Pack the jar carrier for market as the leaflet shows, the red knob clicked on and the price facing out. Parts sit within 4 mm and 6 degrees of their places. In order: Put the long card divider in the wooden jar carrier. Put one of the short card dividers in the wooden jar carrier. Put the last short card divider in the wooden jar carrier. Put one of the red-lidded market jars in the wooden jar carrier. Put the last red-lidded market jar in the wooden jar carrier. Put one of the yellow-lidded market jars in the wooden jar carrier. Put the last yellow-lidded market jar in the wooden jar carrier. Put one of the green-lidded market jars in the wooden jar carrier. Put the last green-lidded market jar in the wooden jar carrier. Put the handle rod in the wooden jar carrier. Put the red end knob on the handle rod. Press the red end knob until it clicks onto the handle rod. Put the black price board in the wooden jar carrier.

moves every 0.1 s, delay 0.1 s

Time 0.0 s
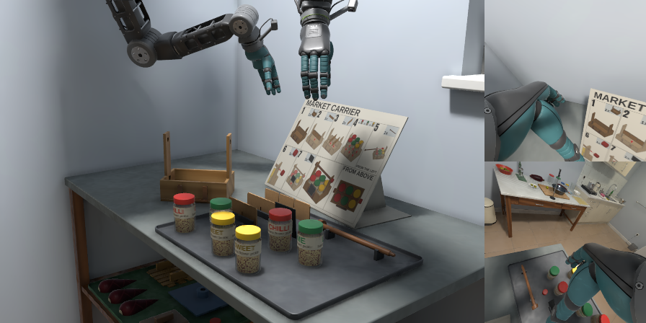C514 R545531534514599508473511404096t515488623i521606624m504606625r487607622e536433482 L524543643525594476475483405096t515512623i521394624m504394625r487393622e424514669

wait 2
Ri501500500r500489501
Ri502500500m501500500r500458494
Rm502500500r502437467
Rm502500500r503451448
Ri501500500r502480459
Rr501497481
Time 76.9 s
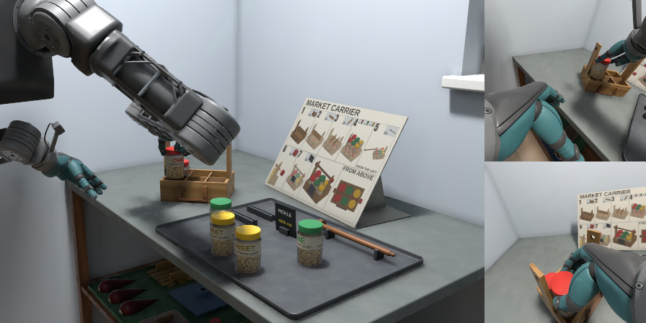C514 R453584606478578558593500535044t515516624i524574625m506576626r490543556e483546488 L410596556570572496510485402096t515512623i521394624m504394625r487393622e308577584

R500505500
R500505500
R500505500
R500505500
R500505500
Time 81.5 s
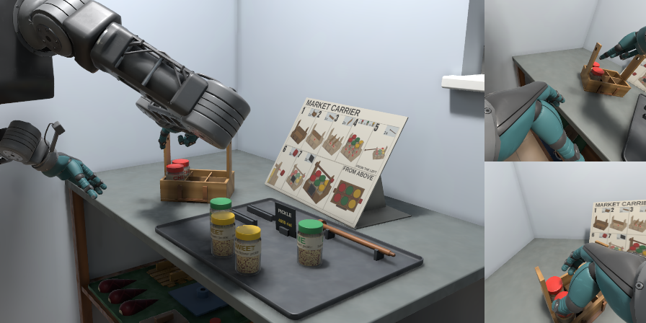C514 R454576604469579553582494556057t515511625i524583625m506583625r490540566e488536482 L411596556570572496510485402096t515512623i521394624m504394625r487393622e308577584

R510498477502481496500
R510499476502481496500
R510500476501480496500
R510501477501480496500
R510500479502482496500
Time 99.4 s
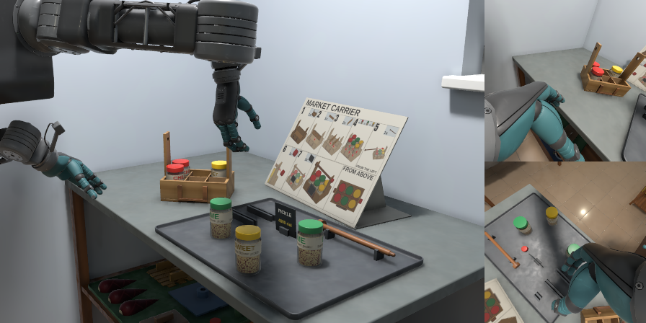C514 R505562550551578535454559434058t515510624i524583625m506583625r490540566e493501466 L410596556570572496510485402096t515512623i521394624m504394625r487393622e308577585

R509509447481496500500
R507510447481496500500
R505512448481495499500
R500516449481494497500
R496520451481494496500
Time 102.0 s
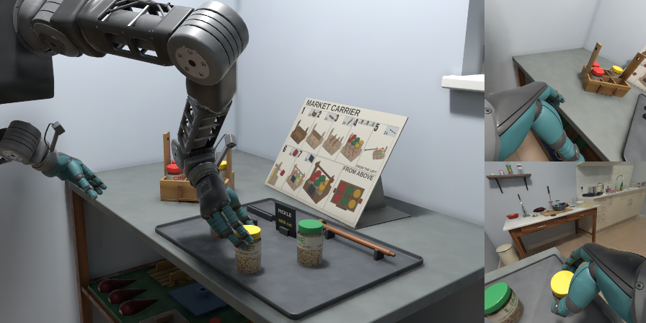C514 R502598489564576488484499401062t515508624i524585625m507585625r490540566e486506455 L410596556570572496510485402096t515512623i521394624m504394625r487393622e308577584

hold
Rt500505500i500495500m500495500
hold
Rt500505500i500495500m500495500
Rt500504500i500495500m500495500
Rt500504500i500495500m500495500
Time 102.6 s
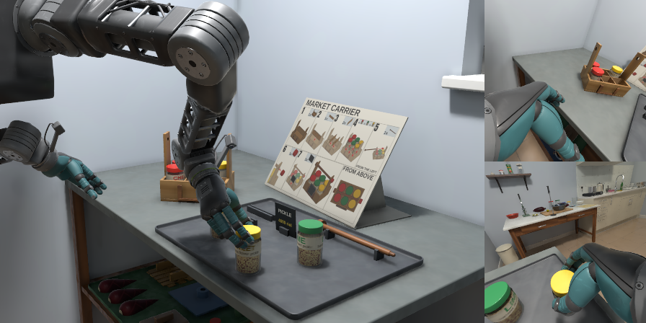C514 R502598489564576489484499401051t515514624i524579625m506580625r490540566e486506455 L410596556570572496510485402096t515512623i521394624m504394625r487393622e308577584

Rt500504500i500495500m499500500
Rt500499500i500495500m500501500
Rt500504499i500498499m500497499
Rt500513498i499495499m500493498r500500498
Rt501521497i499492499m500490498r500500497
R500494501500499500500t501520497i499490499m500490498r500500497
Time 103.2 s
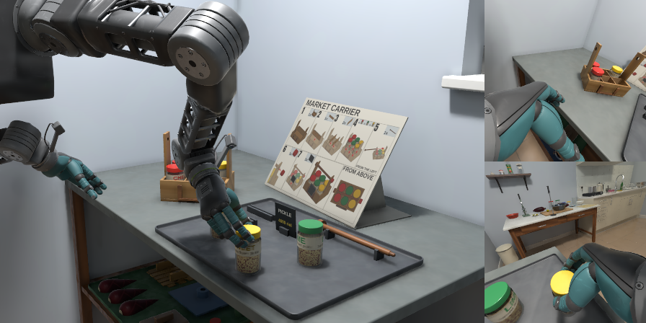C514 R502598489564576489484499401046t515516624i524575625m506577625r490540565e486506455 L410596556570572496510485402096t515512623i521394624m504394625r487393622e308577584

R501484504500498500500t501520496i499489498m500489498r500500497
R505477513501494500500r500500497
R510478526502487500500t502520496r500500497
R513481539503482501500r500501497
R513484547503481501500
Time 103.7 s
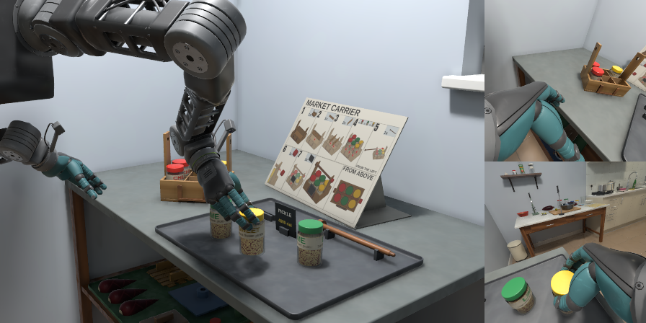C514 R505590496564577498496500400044t515517624i524575625m506577625r490540560e485503453 L410596556570572496510485402096t515512623i521394624m504394625r487393622e308577584

R509486553503483500500r500501498
R503489556501486500500e515515527
R496492557500490500500t503521496r500501498
R492495555498494499500
R488499550498497499500e518517552
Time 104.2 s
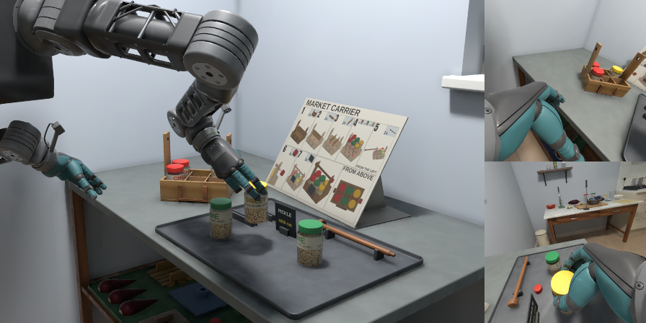C514 R507584521562577514519503402044t515517624i524575625m506577625r490542557e491508464 L410596556570572496510485402096t515512623i521394624m504394625r487393622e308577584

R488499544498498499500e518502556
R491498539498498499500e516490556
R492497537498498499500e511489554
R487496543499496500500e507491554
R481493550499493502500e503491556
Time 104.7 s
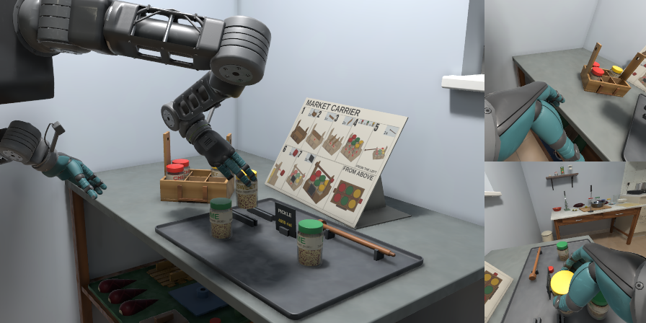C514 R502583545563576514524498403044t516517624i524575625m506577625r490542556e499510491 L411596556570572496510485402096t515512623i521394624m504394625r487393622e308577584

R476490552500489504500e500483555
R473487550500486506500e497474552
R472485547501483507500e495466546
R472486546502481507500e493474537
R476490546502480504500e492484531
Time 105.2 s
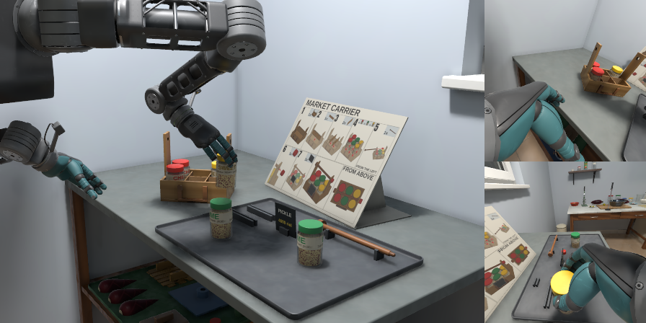C514 R488578571552581528545502411044t516517624i524575625m506577625r490542556e498500517 L410596556570572496510485402096t515512623i521394624m504394625r487393622e308577584

R480497546502480501500
R486504547502480497500
R491508545502481494500
R495510538502484494500
R497509528502488495500
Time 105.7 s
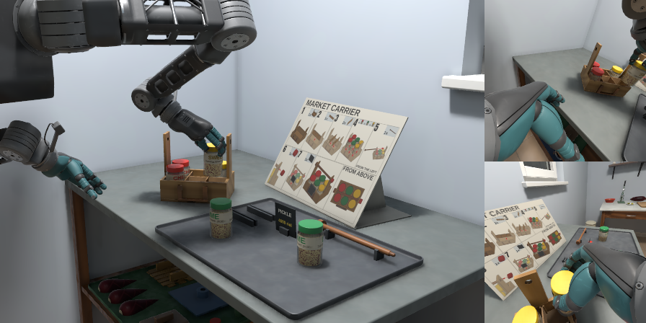C514 R480579595542579545572502431044t516517624i524575625m506577625r490542556e493496534 L410596556570572496510485402096t515512623i521394624m504394625r487393622e308577584

R499505515501493497500
R500501506
R501499501
hold
hold
hold
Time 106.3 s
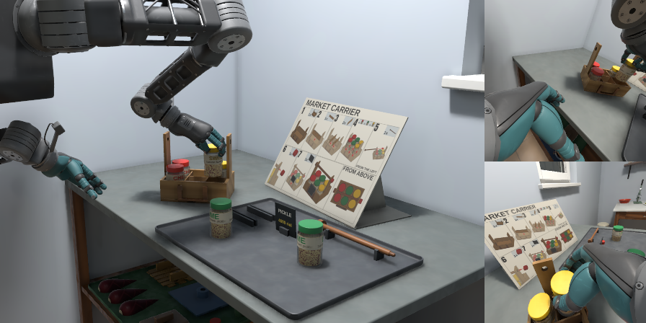C514 R480581601540577550578500437044t516517624i524575625m506577625r490542556e490497539 L410596556570572496510485402096t515512623i521394624m504394625r487393622e308577584

hold
R502500500
R504501501499500501500
R505501501498500501500
R505500501498500501500
R503502501
R501504500
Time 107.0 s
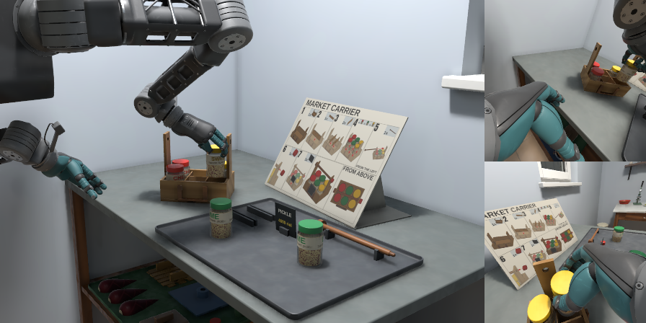C514 R482581601539578548578499437044t516517624i524575625m506577625r490542556e491497538 L410596556570572496510485402096t515512623i521394624m504394625r487393622e308577584

R499506500
R499505500
R500505500
R501505500
R501506500
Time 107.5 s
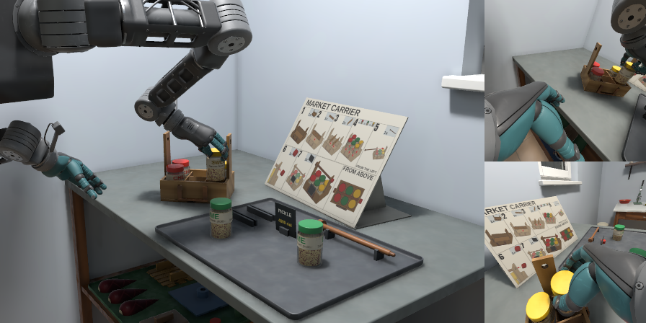C514 R482584601539578548578500437044t516517624i524575625m506577625r490542556e490499539 L410596556570572496510485402096t515512623i521394624m504394625r487393622e308577584

R500505500
R499505500
R500505500
R500505500
R500505500
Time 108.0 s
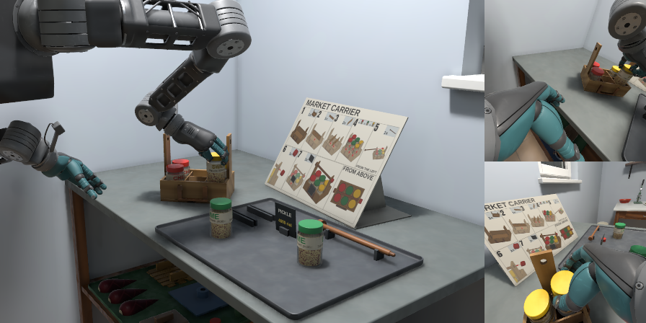C514 R482587601539578548578499437044t516517624i524575625m506577625r490542556e490500539 L410596556570572496510485402096t515512623i521394624m504394625r487393622e308577584

R500505500
R500505500
R500505500
R500505500
R500505500
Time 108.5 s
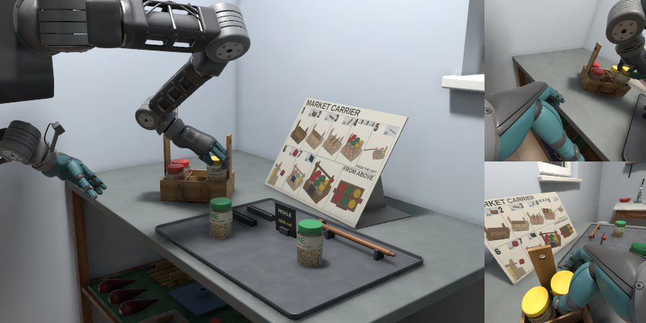C514 R482590601539578548578499437044t516517624i524575625m506577625r490542556e490502540 L410596556570572496510485402096t515512623i521394624m504394625r487393622e308577584

R500505500
R500505500
R500505500
R500505500
R500506499
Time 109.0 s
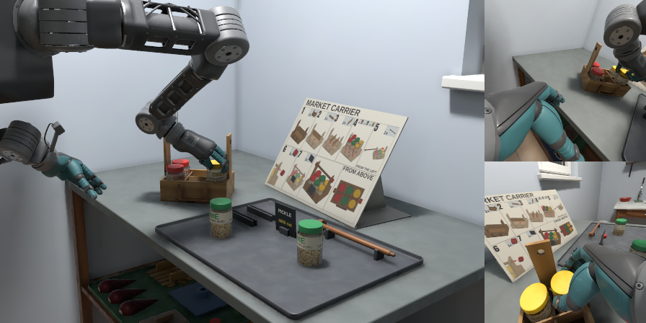C514 R482593601539578548578499437044t516517624i524575625m506577625r490542556e489504541 L410596556570572496510485402096t515512623i521394624m504394625r487393622e308577584

R500506499
R500505500
R500505501
R500505500
R500505500
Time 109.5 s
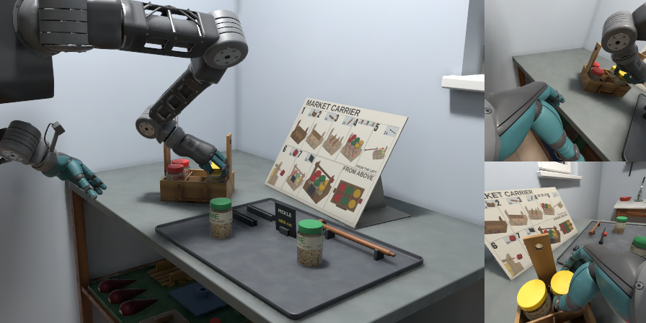C514 R482596601539578548578499437044t516517624i524575625m506577625r490542556e488506541 L410596556570572496510485402096t515512623i521394624m504394625r487393622e308577584

R500505500
hold
R500499500
hold
hold
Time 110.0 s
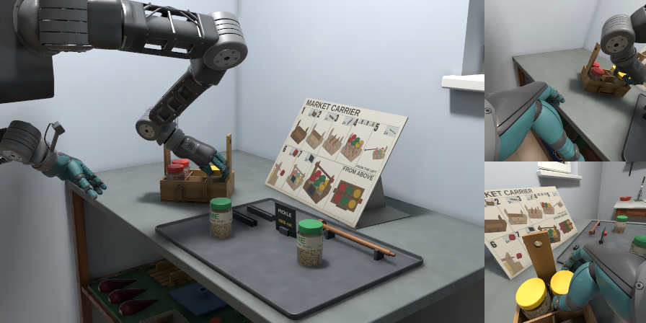C514 R482596601539578548578499437044t516517624i524574625m506577625r490542556e488506542 L410596556570572496510485402096t515512623i521394624m504394625r487393622e308577584

R500500500
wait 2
Rt500519497i499491499r500501500
Rt500509499i500496500m500496499
Rt500499500i500501500m500501500r500499500
Rt500498500i500503500m500503500r500499500
Rt500496500i500504500m500504500
Rt500495500i500507500m500506500r500499503
Rt500497500m500503500r500499505
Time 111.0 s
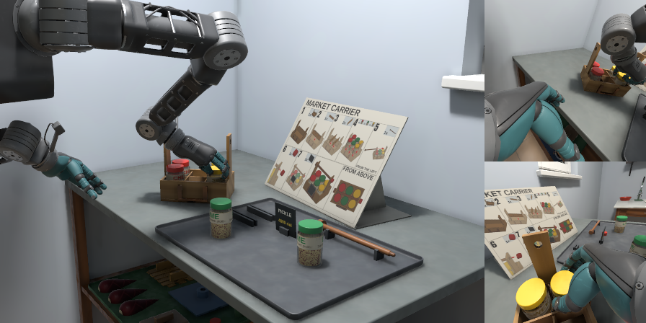C514 R482596601539578548578499437050t516513625i524577626m507580625r490542556e488506542 L410596556570572496510485402096t515512623i521394624m504394625r487393622e308577584

Rr500499507
Rt499500500r500499506
R500491499500501500500r500499504
R501479498500502500500r500500503
R505469492500507502500
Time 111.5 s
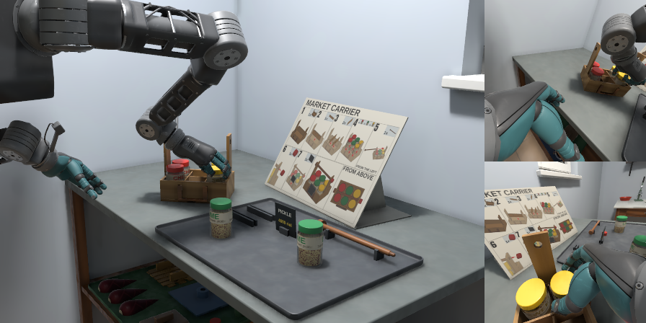C514 R482596601539578548578499437058t515510625i524583626m507583625r490540564e488506541 L410596556570572496510485402096t515512623i521394624m504394625r487393622e308577584

R509467484501513503500r500500501
R512475476501518504500
R514487472501519505500
R515496470501520505500
R516499470502520505500
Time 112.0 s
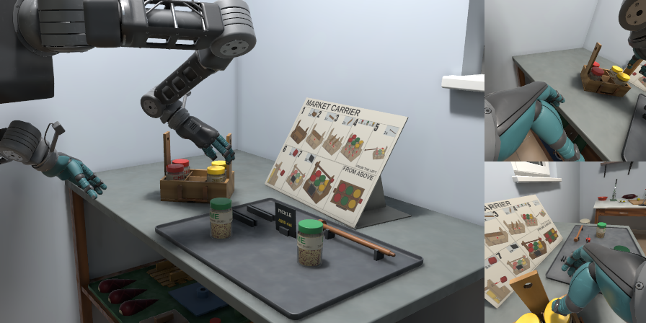C514 R485583593544580541564504424058t515510625i524583626m507583625r490540566e493500532 L411596556570572496510485402096t515512623i521394624m504394625r487393622e308577585

R515500469501520505500
R515500469501520505500
R515500470501520505500
R516500470502520505500
R516499470502520505500
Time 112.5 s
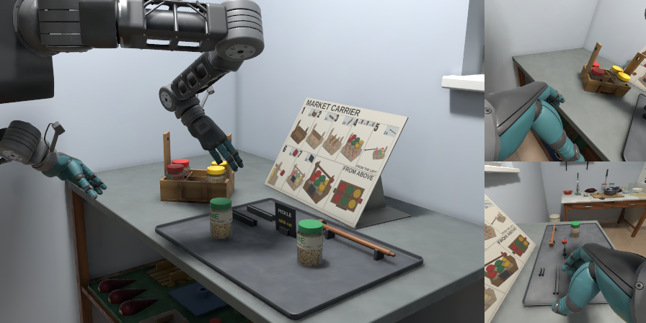C514 R494583576549583526531511405058t515510625i524583626m507583625r490540566e498501519 L410596556570572496510485402096t515512623i521394624m504394625r487393622e308577585

R516499470501520505500
R516499470501520505500
R516500470501520505500
R517500469502520505500
R517500469502520505500e500497472
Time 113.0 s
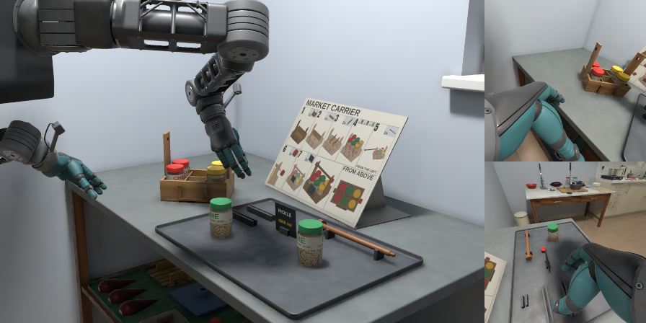C514 R502583560548587511495515401058t515510625i524583626m507583625r490540566e500501504 L410596556570572496510485402096t515512623i521394624m504394625r487393622e308577585

R516499470502519505500
R516499470501519505500
R516500470501520506500
R517500469501520506500
R517500470502520505500
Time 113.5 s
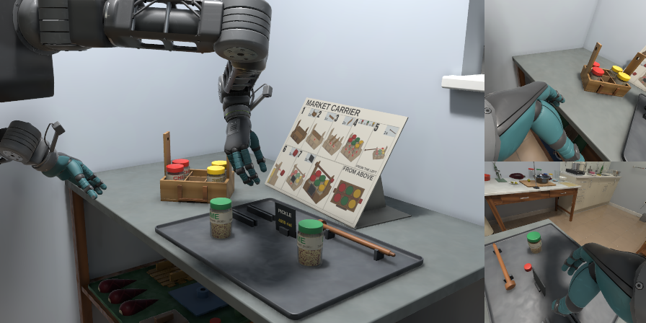C514 R510583544541591498461516409058t515510625i524583626m507583625r490540566e499500490 L410596556570572496510485402096t515512623i521394624m504394625r487393622e308576585

R517499469502520505500
R517499469501520505500
R517500469501519505500
R517500470501519505500
R517500469502520505500
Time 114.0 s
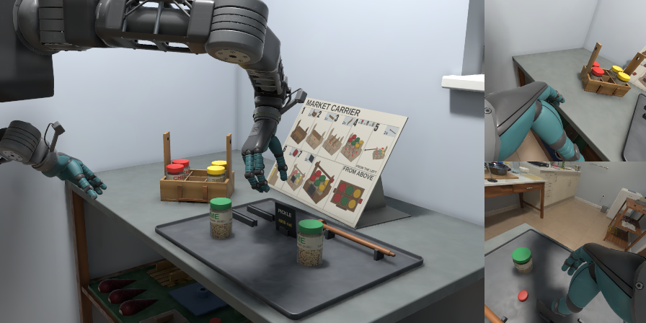C514 R518583528530595488431513429058t515510625i524583626m507583625r490540566e497500477 L410596556570572496510485402096t515512623i521394624m504394625r487393622e308576585

R517499469502520505500
R517500469502520505500
R517500469501519505500
R517500468501520505500
R517499468501520505500
